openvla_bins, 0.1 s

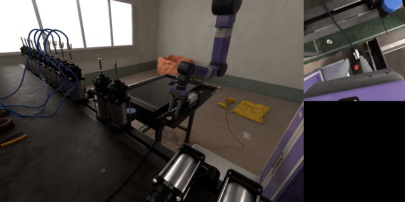R 133 61 858, -22 92 32, -68 -38 62, 39. Camera 527, 4 -89 -45

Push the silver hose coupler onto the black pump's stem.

125 130 129 139 120 112 96
